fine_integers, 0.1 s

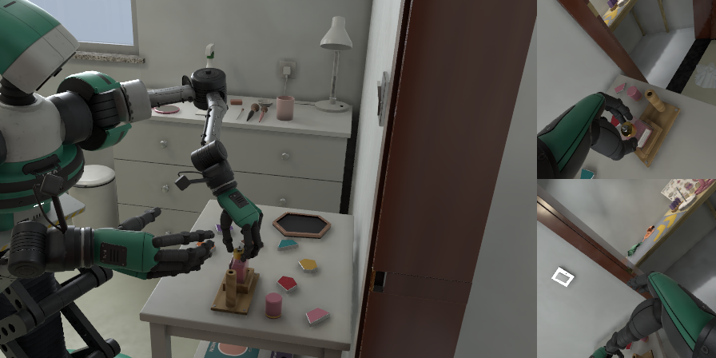R 583 -92 300, 10 99 -8, 99 -10 -6, 96, tips 15 -12 123, 21 106 124, 4 106 125, -13 107 122, -28 104 102. L 525 171 94, -1 -1 -100, -99 11 1, 30, tips 15 -24 124, 24 -69 125, 6 -70 125, -10 -41 62, -22 -40 56. Camera 1058 -648 708, -45 79 -41, 86 51 4
58344,-9220,30009,-13656,-11701,-12021,9600,1495,-1202,12307,2111,10563,12425,395,10632,12533,-1254,10667,12163,-2810,10437,10222,52482,17086,9413,20816,-23318,-12,3047,1454,-2402,12408,2406,-6943,12494,593,-6955,12543,-966,-4125,6219,-2181,-4048,5627

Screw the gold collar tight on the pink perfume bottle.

58332,-9298,30061,-13649,-11700,-12042,9600,1492,-1200,12307,2112,10562,12425,393,10631,12533,-1256,10666,12164,-2811,10436,10223,52564,17016,9453,25439,-18321,-28,3055,1466,-2385,12407,2406,-6901,12493,592,-6883,12535,-966,-4124,6401,-2178,-4046,5788
